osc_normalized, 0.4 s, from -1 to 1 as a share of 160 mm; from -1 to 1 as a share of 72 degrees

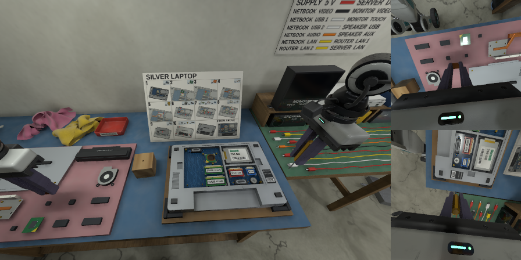R 400 -315 965, 0 0 -100, 100 6 0, 17. L 324 434 913, 1 -1 -100, -5 100 -1, 19. Base. Head 0 45. Camera 151 0 1333, 71 0 -71, 0 -100 0

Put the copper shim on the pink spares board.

[0.000, 0.000, 0.000, 0.000, 0.000, 0.000, 1.00, -0.070, 0.223, -0.110, 0.000, 0.000, 0.000, 0.77, 0.000, 0.000, 0.000, 0.000, 0.000]
